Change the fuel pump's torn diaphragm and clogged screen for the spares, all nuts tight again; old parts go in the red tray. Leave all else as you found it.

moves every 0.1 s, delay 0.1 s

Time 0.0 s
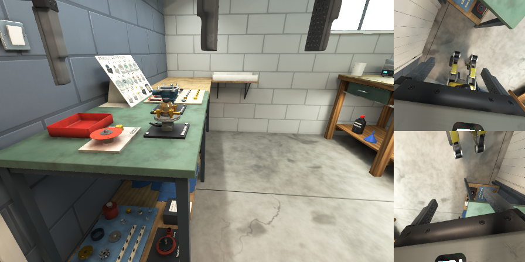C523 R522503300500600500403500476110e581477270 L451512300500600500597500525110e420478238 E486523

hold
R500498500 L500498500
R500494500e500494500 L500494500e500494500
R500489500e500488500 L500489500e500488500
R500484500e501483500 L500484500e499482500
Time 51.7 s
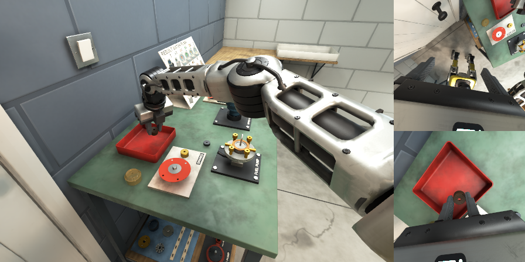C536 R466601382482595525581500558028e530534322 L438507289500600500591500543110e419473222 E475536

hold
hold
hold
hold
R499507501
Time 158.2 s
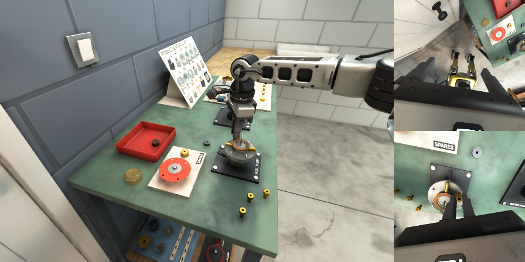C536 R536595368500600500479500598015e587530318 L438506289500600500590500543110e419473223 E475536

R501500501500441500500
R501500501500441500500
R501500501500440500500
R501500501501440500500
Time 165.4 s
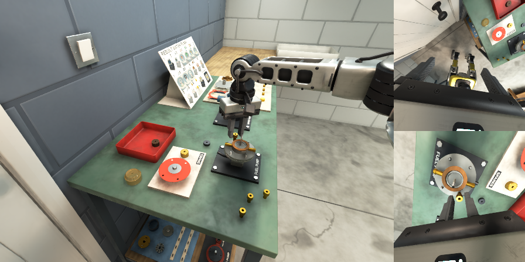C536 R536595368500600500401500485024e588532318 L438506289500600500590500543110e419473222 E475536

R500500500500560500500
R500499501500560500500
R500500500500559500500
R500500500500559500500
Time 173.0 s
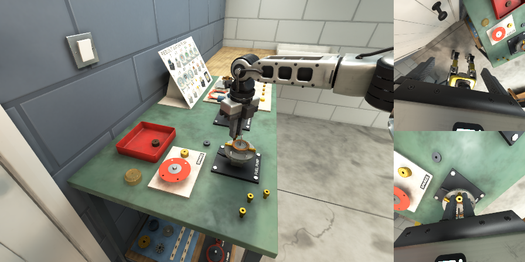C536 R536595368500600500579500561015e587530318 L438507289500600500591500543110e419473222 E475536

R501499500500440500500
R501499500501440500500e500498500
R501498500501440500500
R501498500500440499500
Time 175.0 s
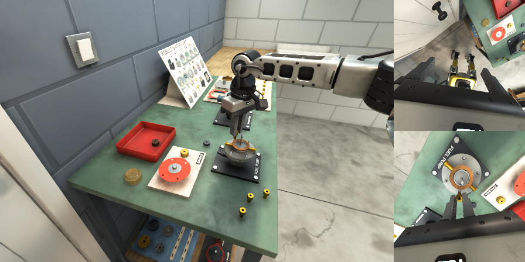C536 R536591368500600500419500441015e588531318 L438506289500600500591500543110e419473222 E475536

R502469500500502500500e500487499
R509469503500513500500e503487497
R519475505500527500500e507490495
R530485508500541500500
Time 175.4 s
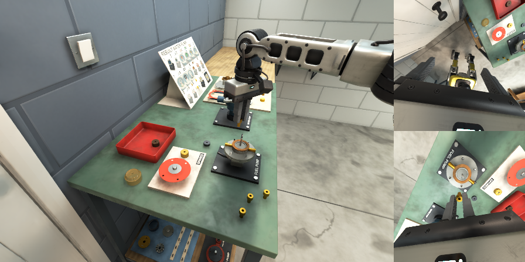C536 R539579369500600500412500453015e589527317 L438507289500600500590500543110e419473223 E475536

R538495510500551499500
R541500511500556500500
R541502510500557500500
R540508510500555500500
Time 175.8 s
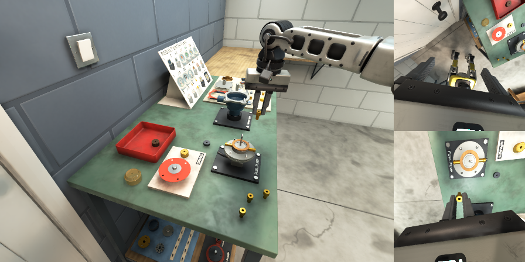C536 R555577373500600500404500527015e594526314 L438506289500600500590500543110e419473222 E475536

R537516509500550500500e509503495
R526528507500537500500
R515537504500522500500
R506544502500510499500
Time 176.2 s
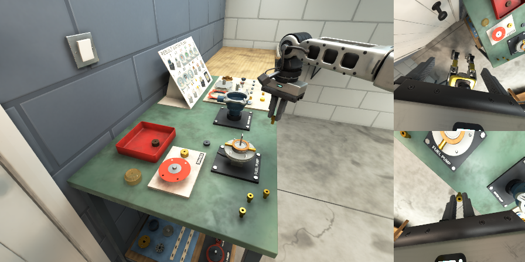C536 R568586377500600500440500580015e598529311 L438506289500600500590500543110e419473223 E475536

R502544501
R500541500
R500535500
R499526500
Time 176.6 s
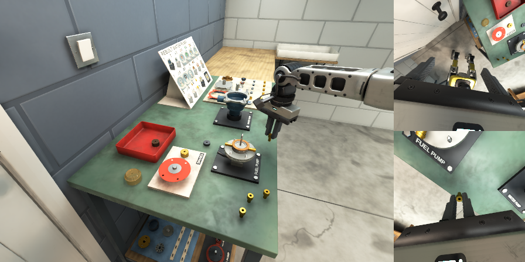C536 R569604377500600500444500583015e598534312 L438506289500600500591500543110e419473222 E475536

R499518500
R500512500
R500509500
R500505500
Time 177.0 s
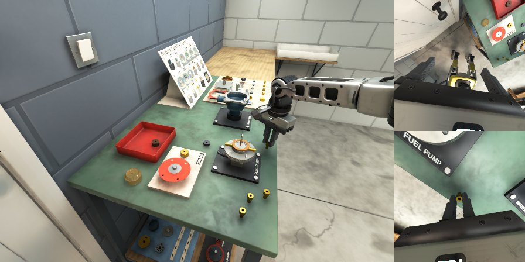C536 R569612377500600500444500583015e597537313 L438506289500600500591500543110e419473222 E475536

R500502500500500500511
hold
hold
hold
R500491500
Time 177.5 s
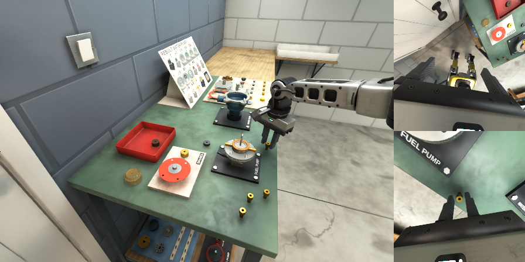C536 R569613377500600500444500583026e596538313 L438506289500600500590500543110e419473222 E475536

R500480500
R500472500
R500470500
R500468500
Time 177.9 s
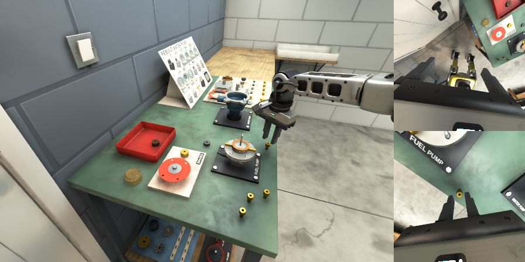C536 R569605377500600500444500583026e598536312 L438506289500600500590500543110e419473223 E475536

R500468500
R499467499e501486498
R496467498e500487499
R488469493
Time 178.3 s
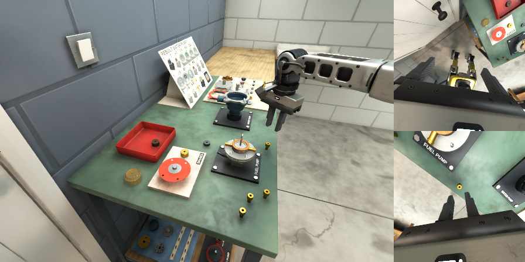C536 R569593377500600500444500583026e599531311 L438506289500600500590500543110e419473223 E475536

R478474487500500500497
R467483480
R458492475
R455499473
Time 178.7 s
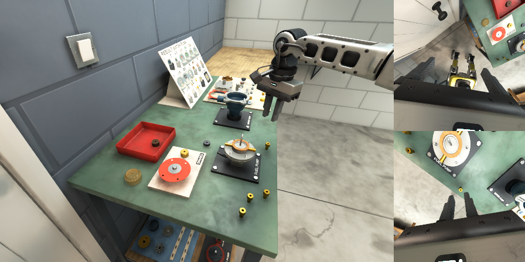C536 R560580372500600501444500583023e599528311 L438506289500600500590500543110e419473223 E475536

R457501475
R465505479e491496506
R474510484
R486515492
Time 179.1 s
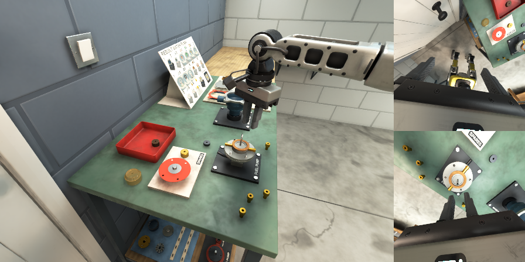C536 R544580362501600501444500583023e596527313 L438506289500600500590500543110e419473223 E475536

R496518498
R500519500
R500517500
R500514500
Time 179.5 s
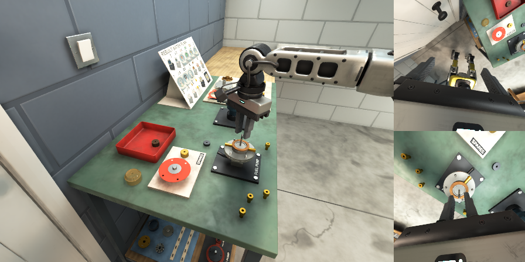C536 R539588359500600500444500583023e595529314 L438507289500600500590500543110e419473222 E475536

R500511500
R500507500
hold
hold
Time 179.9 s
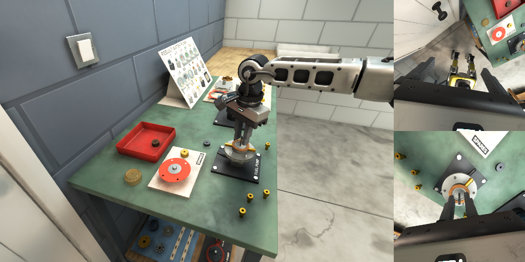C536 R539593359500600500444500583023e595530314 L438507289500600500590500543110e419473222 E475536

R500500500500500500477
hold
hold
hold
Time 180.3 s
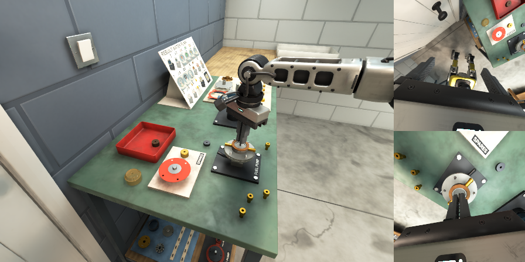C536 R539593359500600500444500583004e595530314 L438507289500600500590500543110e419473222 E475536

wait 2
R500492500
R500485499
R497481496
R492481490
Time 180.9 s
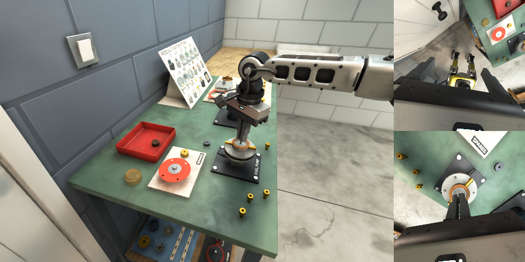C536 R539590358500600500444500583004e595530314 L438507289500600500590500543110e419473222 E475536

R483488478
R474495467e497494501
R469499460e492494504
R468501459e489495506
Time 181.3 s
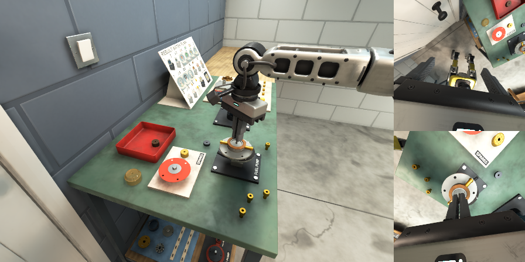C536 R532585350500600500444500583004e594527314 L438506289500600500590500543110e419473222 E475536

R470508462e486498508
R475517467
R484528478
R492536490
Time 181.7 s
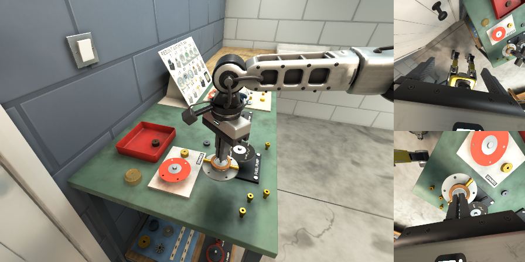C536 R519589333501600500444500583004e589526317 L438506289500600500591500543110e419473223 E475536

R498535497
R500529500
R500521501
R500514500
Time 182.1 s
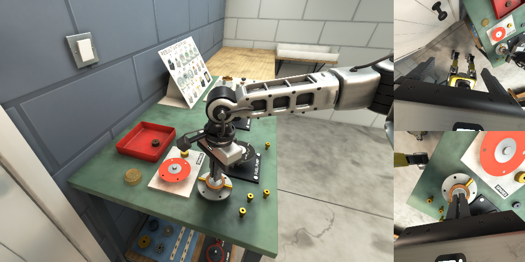C536 R517603330500600500444500583004e586532319 L438506289500600500590500543110e419473222 E475536

R500510500
R500507500
R500504500
R500502500500499500518
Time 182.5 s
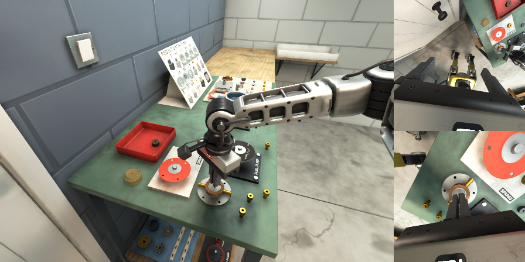C536 R517608331500600500444500583004e586534319 L438506289500600500590500543110e419473222 E475536

hold
R500501500500500500500
R500500500
hold
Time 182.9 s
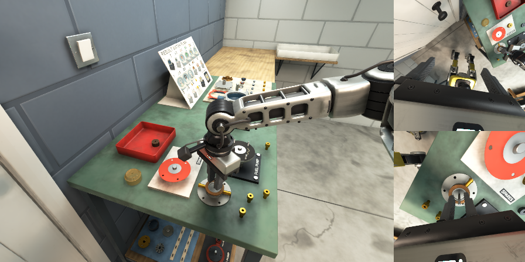C536 R517609331500600500444500583022e586534320 L438506289500600500590500543110e419473222 E475536

hold
R500491500
R500482500e504490498
R500475500e502487498
R501472501500501500500
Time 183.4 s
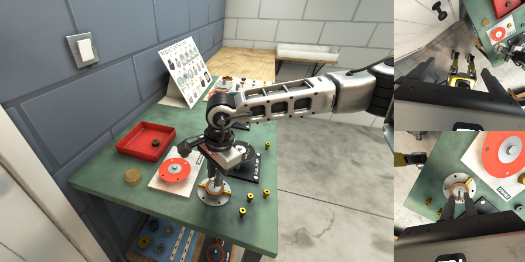C536 R517604331500600500444500583022e586532319 L438506289500600500590500543110e419473222 E475536

R507473509500507500500
R514478518500514500500
R522488529500523500500
R528496537500529500503
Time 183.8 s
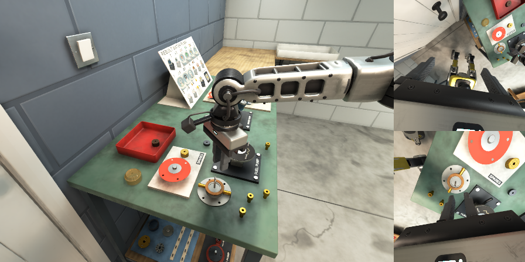C536 R521593336500600500456500590022e589528317 L438506289500600500591500543110e419473223 E475536

R531500540500531500500
R531501539500531500500
R527503534500527500500
R522506528500522500500e501498499
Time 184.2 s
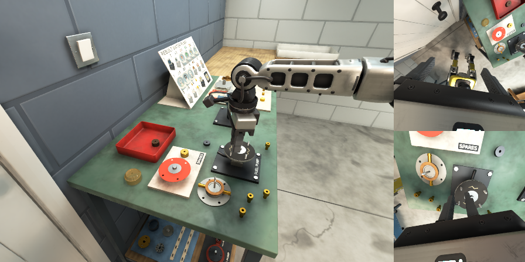C536 R534593353500600500501500600025e594530314 L438506289500600500591500543110e419473222 E475536

R513512516500513500500e500500500
R504516506
R500516501
R499511500501500499500
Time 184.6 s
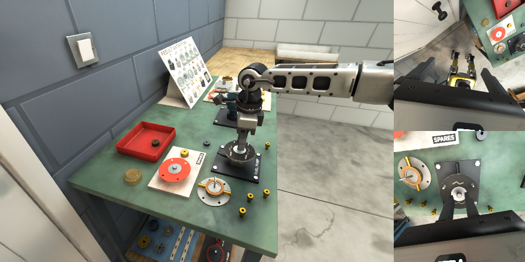C536 R539599359500600499517501599025e594531314 L438506289500600500590500543110e419473222 E475536

R499506499
R500502500500500500482
R500501500
hold
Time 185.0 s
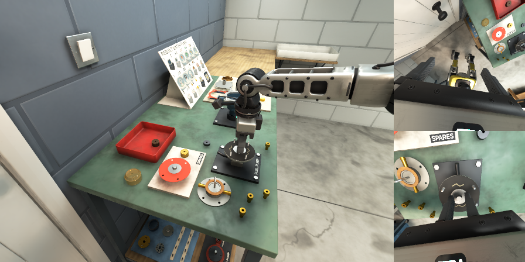C536 R539601359500600500517500598013e594532315 L438506289500600500590500543110e419473223 E475536

hold
hold
R500500500500500500495
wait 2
R500491500
R500482500
R500475500
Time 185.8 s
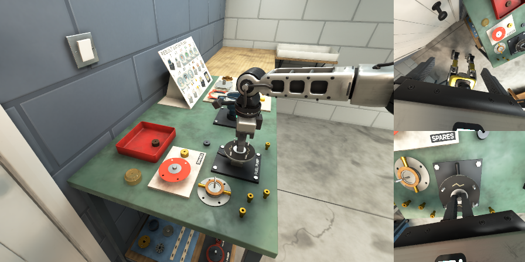C536 R539600359500600500517500598011e594531315 L438506289500600500590500543110e419473222 E475536

R499474500
R492476502501502501500
R483479504503505502500
R466487507505510504500
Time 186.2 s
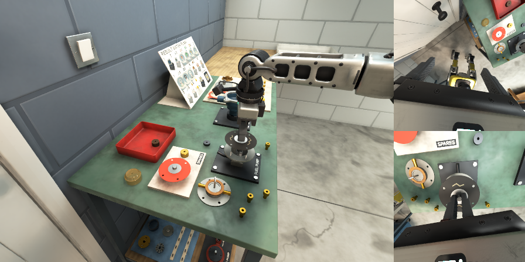C536 R537589359499600500518500598011e594528314 L438506289500600500590500543110e419473223 E475536

R451496510507514506500
R444500512508515508500e469495515
R443500513508516509500
R444499513508516509500
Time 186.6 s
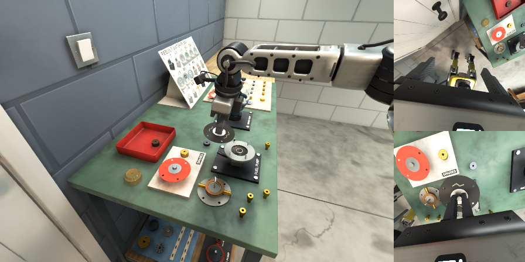C536 R519586363492599510536493593011e584526319 L438506289500600500590500543110e419473222 E475536

R443499512507516510500
R443499512507516511500
R443499512507516511500
R443499512506515511500
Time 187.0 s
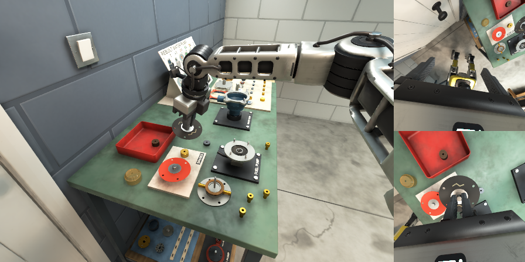C536 R494585368483596524559491580011e569526324 L438506289500600500591500543110e419473222 E475536

R444500512506515512500
R447504512505514512500
R453510511504512511500
R470520507503508507500e473510499
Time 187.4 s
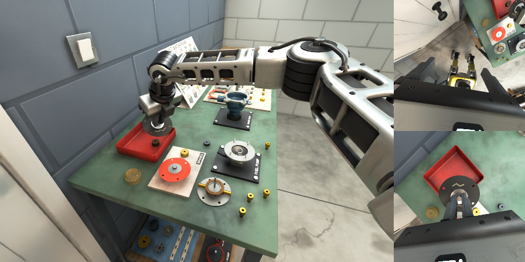C536 R470586373474590536576497564011e551529326 L438506289500600500590500543110e419473223 E475536

R488528503502503503500
R499526502
R501518501
R500508500
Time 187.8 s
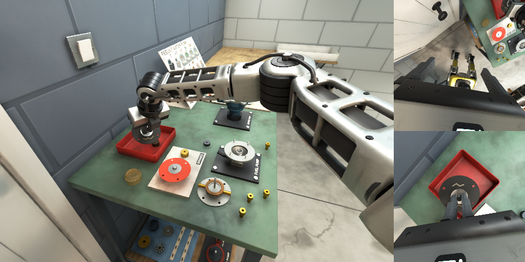C536 R462596375471587540581500559011e543534326 L438506289500600500590500543110e419473222 E475536

hold
hold
hold
R501506500
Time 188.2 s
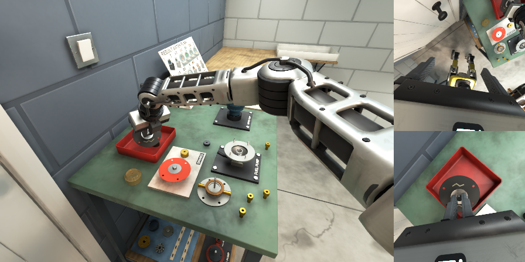C536 R462598375471587540581500559011e543535326 L438506289500600500590500543110e419473222 E475536

R501513500
R501518500
R500518500
R500515499
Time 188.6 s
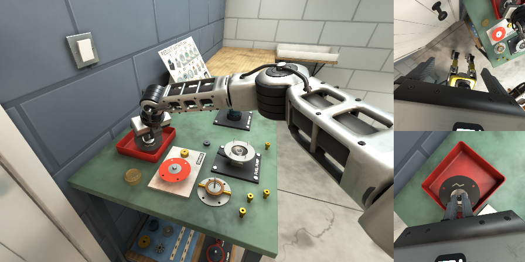C536 R462604375471587540581500559011e543537326 L438506289500600500590500543110e419473222 E475536

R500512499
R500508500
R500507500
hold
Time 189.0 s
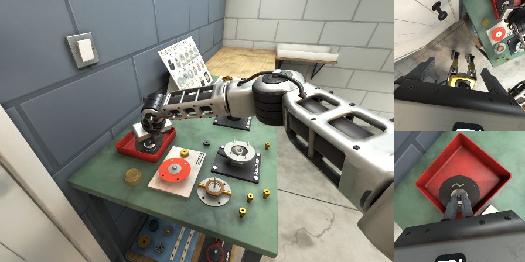C536 R462609375471587540581500559011e542540326 L438506289500600500590500543110e419473222 E475536

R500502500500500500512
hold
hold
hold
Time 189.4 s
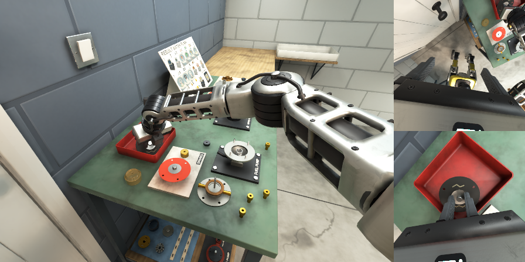C536 R462610375471587540581500559023e542541325 L438506289500600500590500543110e419473222 E475536

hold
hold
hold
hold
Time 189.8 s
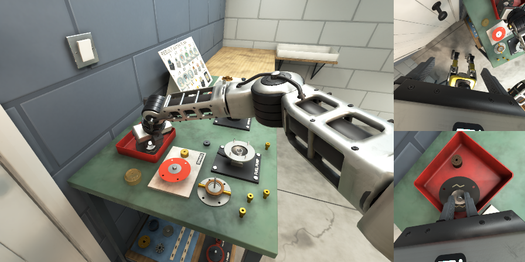C536 R462610375471587540581500559023e542541325 L438506289500600500590500543110e419473222 E475536

R502492498
R503484495
R502477496
R502473498
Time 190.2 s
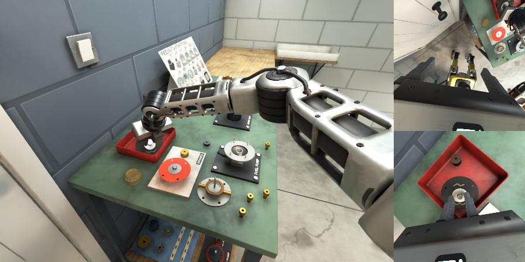C536 R463606374471587540581500559023e543539326 L438507289500600500591500543110e419473222 E475536

R503472497499500499500
R506475493497500498500
R516486481492501494500
R527497468487500490500
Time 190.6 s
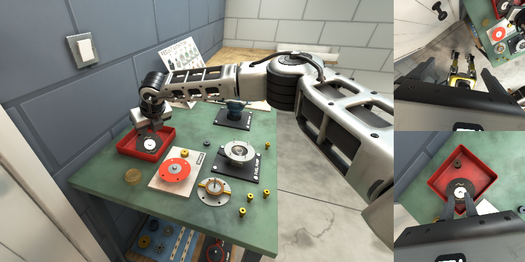C536 R465594371473589538581500559023e546533326 L438507289500600500590500543110e419473223 E475536

R532502462484500489500e516490500
R534502460483500488503
R533502461484500488500
R531503463485500489500
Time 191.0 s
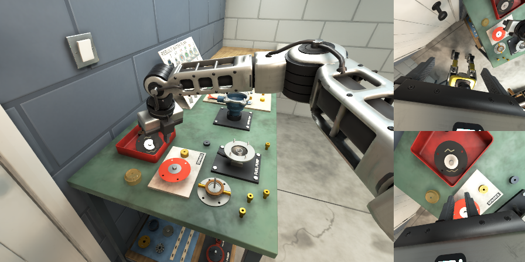C536 R479594355488598516581500559026e553529326 L438507289500600500590500543110e419473223 E475536

R525506471488500491500
R517510480491500494500
R509513489495500497500
R503512497
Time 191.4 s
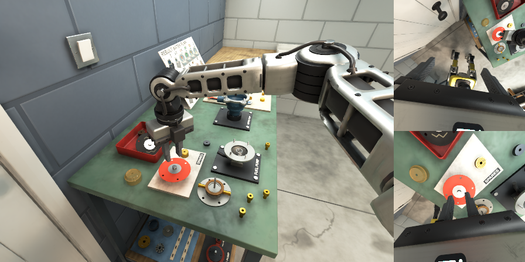C536 R488597344499600501581500559026e557529326 L438507289500600500590500543110e419473222 E475536

R500507500
hold
R500500500
hold
R500501500
R499506500
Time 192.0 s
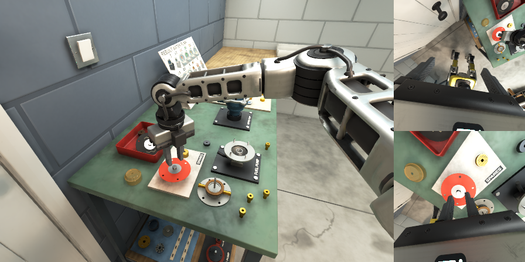C536 R488600343500600500581500559026e557531326 L438507289500600500590500543110e419473222 E475536

R498511500
R498513500
R499512500
R500510500
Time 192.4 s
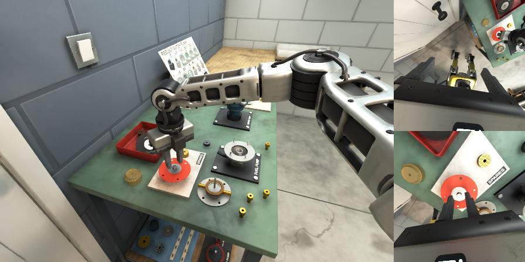C536 R488603343500600500581500559026e556532326 L438507289500600500590500543110e419473222 E475536

R500507500
R500504500
R500502500
hold
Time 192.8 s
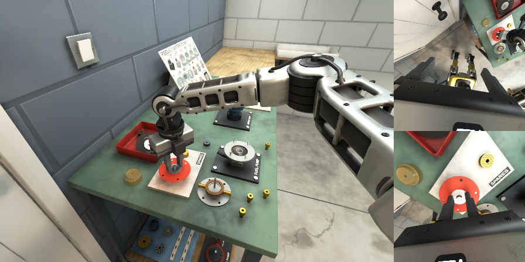C536 R488606344500600500581500559026e556534327 L438507289500600500590500543110e419473222 E475536

R500500499500500499480
hold
R500500500
hold
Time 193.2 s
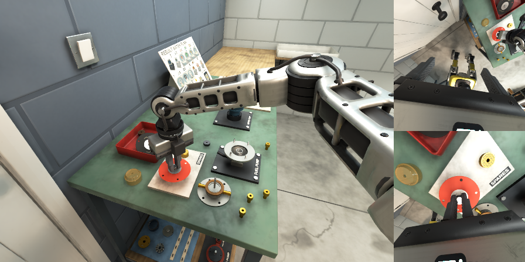C536 R488607343501600500581499559012e556534327 L438507289500600500590500543110e419473222 E475536

hold
hold
R500491500
R500482500
R500475500
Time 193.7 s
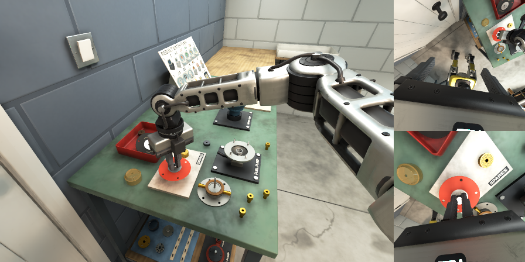C536 R488606343501600500581499559011e556533326 L438507289500600500590500543110e419473222 E475536

R500472500
R501469500
R504469502e507482497
R518474506
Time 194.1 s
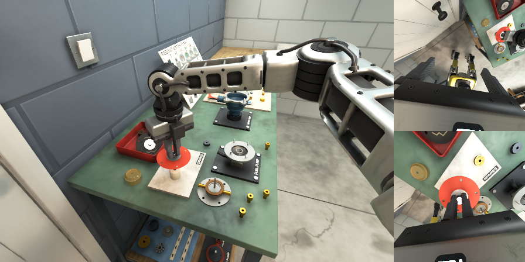C536 R488592343500600501581499559011e557528326 L438507289500600500590500543110e419473222 E475536

R535482510499501500500
R546491513
R551497515
R553500516500501500500
